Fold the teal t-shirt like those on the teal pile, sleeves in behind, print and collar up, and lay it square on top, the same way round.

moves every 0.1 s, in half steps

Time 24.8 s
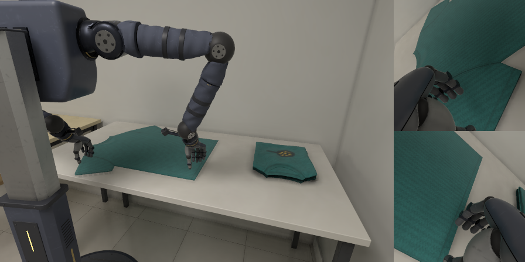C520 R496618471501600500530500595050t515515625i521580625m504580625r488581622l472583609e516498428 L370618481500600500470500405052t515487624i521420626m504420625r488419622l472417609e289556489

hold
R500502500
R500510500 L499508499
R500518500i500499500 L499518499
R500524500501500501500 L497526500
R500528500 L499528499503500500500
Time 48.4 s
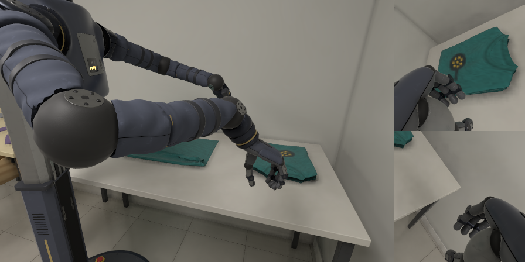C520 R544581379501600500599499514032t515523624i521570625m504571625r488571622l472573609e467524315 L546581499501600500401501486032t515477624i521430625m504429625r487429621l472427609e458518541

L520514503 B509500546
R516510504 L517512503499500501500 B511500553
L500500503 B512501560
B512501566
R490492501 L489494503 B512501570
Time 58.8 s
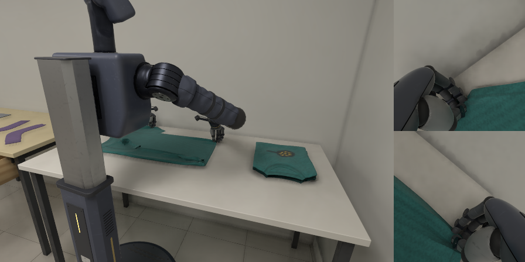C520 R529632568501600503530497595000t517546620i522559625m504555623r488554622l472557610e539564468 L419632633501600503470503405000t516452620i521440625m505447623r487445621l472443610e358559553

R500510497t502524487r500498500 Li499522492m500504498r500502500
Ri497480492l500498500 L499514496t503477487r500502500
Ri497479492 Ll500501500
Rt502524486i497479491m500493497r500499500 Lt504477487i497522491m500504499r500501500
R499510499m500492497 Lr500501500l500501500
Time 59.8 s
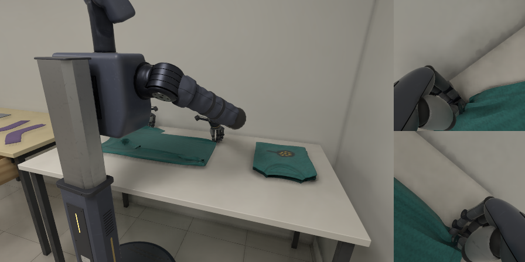C520 R528631568500600502530498595000t517548621i526556626m503553624r488550622l472553610e539564467 L419632632501600503470503405000t514447619i516444625m504449623r487449622l472447610e358559553

R501510499m502491496 L497512500m501505498r500501500l500501500
Rt502526485i493479491r500499500
Rt502526485m501491496
Ri493479490 Lm501506497
Lt505479487i503522490
R501508499i494478490l500499500 L497508500
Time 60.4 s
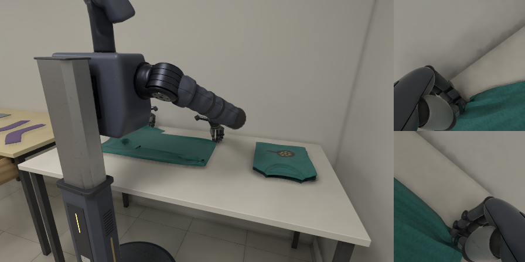C520 R528631568500600502530498595000t516549621i523557626m503553625r488549622l472551610e539564467 L419631632501600503470503405000t515447619i519442626m504449623r487449622l472448610e358559553

R503502500501500499500 L500494497500500500500
R503496497503500497500 L501478496503500500500
R500488494506500497500 L499464493504500499500i496520491r500501500
R499484493509500497500m501490495 L494458489506500497500
R497484494507500499500 L494462486507502499500t504481488
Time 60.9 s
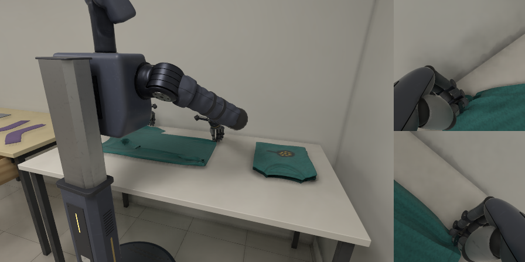C520 R528629567502600506530493595000t516548621i524557626m503553625r488549622l472550610e540565465 L418625631502600506470506405000t515446619i521443626m504449623r487450622l472448610e352557553

R499490496504500499500r500499500 L497480491504500499500i498522490
Ll501501500
Lr500499500l501500500
Lt503482490i497520491
Lt502490494i497514494m500502499
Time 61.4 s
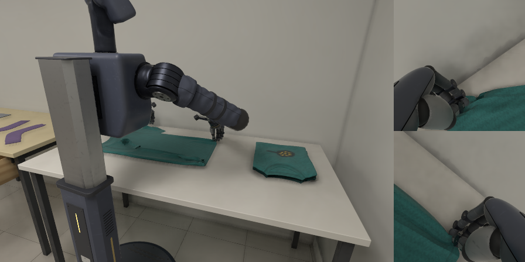C520 R528628567503600508530491595000t516548621i524557626m503553625r488548622l472550610e541564463 L418623630502600507470508405000t515446619i521443626m504449623r487450622l473448610e349557552

Lt501496497i500512496m500501500
L500502500t501500498i503511497m500499501r500498500l499498500
L499504501t499509501i500504499m500496501r500495500l499495500
L499506501497500500500t498521504i501493501m499490502r500492499l500490500
L499506501t498518504i501495501m499491502r500493500l500494500
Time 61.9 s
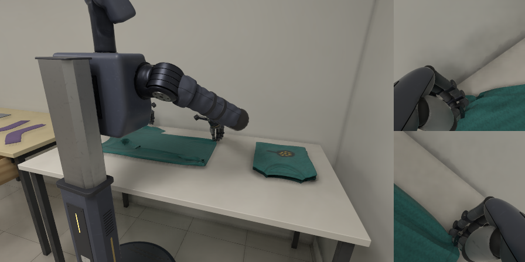C520 R528628567503600508530491595000t516548621i524557626m503553625r488548622l472550610e541564463 L418623630502600507470507405000t515456620i522443626m504445624r487445621l472442610e350557552

L499506501499500501500t499518504i500490501m500489502r500491500l500493500
L499506501499500501500t500507502i499497500m500496501r500495501
L499506501t501507501i499494499m500493500r500492500l501492500
L499504501497500500500t501501500i499499499m500498499r500497500l500496500
L499506501t501506500i499494499m500494499r500494500l500493500
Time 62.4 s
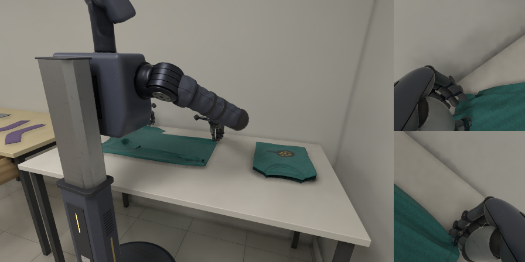C520 R528628567503600508530491595000t516548621i524557626m503553625r488548622l472550610e541564463 L417625630502600505470505405024t515473623i522434626m504434625r487434621l473432610e351557553

L499504501499500501500t500503501i500497500m500497500r500497500l500497500
L499506501499500501500t500506501i500494500m500494501r500494500l500494500
L499506501t500502501i500497500m500497501r500497500l500497500
L499506501497500500500t500505500i499495499m500494500r500494500l500494500
L499506501t500501500i500499500m500499500r500499500l500499500
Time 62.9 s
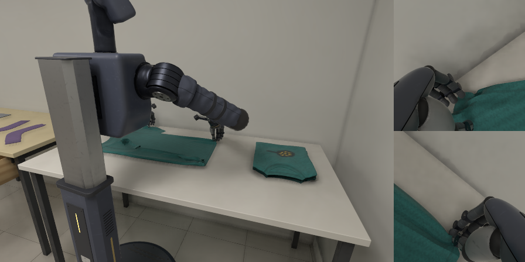C520 R528628567503600508530491595000t516548621i524557626m503553625r488548622l472550610e541564463 L417627631501600503470503405037t515479624i521427626m504427626r487427622l472425610e352557553

L500504503t500506500i500495500m500494500r500494500l500494499
L499506501499500501500
L499508501l500496500
L500512500
L500510500
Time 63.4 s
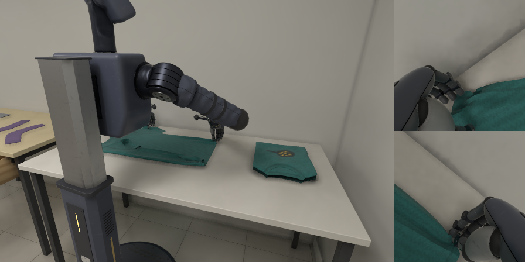C520 R528628567503600508530491595000t516548621i524557626m503553625r488548622l472550610e541564463 L417628631500600502470502405048t514484624i521422626m503422626r487421622l472419609e354558553

hold
hold
hold
L500502500
L500506500
L500508500
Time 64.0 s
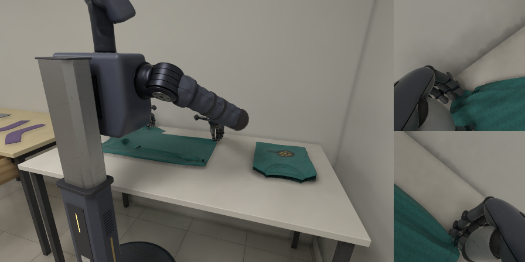C520 R528628567503600508530491595000t516548621i524557626m503553625r488548622l472550610e541564463 L417630631501600502470502405048t514485624i521422626m503421626r487421622l472419609e354559553

L501508499
L501506499
L500506500
L500508500
L499510499t501500500
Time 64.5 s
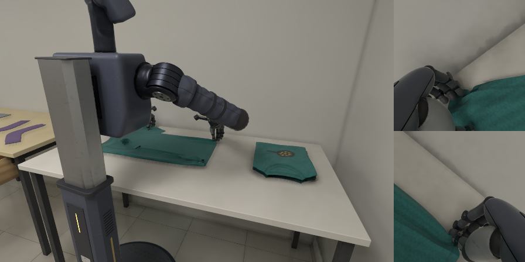C520 R528628567503600508530491595000t516548621i524557626m503553625r488548622l472550610e541564463 L417631631501600502470502405048t514485624i521422626m503422626r487421622l472419609e355559553

L499512499
Lm501500500
hold
hold
Lt501498500i500501500m500501500r500506500l500506500
L497512497t501491499i500505499m500503499l500507500
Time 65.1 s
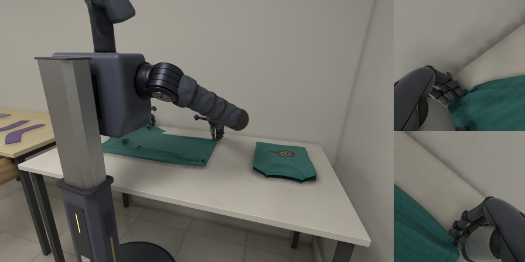C520 R528628567503600508530491595000t516548621i524557626m503553625r488548622l472550610e541564463 L417631631501600502470502405048t514485624i521423626m504422625r487424622l472423609e355559553

Lt502483498i500509499m500505499r500505500
L497510497t503473494i499514498m500508499r500503500
L497510497t503469490i499516496m500510498r500504500l500503500
L496510496t502480493i500513497m500509498r500506500l500506500
L497508494t500495499i500506499m500506499r500507500l500507500
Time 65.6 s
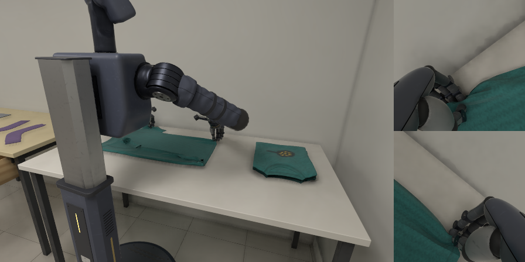C520 R528628567503600508530491595000t516548621i524557626m503553625r488548622l472550610e541565463 L417632631501600502470502405003t517454617i521439622m504435623r487432622l472430609e354560552

L497508494t499504503i500502501m500502501r500506500l501506500
L497510494t499507504i500501501r500505500l501505500
L497510494t499508503i500500501m500500501r500504500l500504500
L496512493t500506502m500501501r500503500l500503500
L496512493t500505502i500499501m500500501r500502500
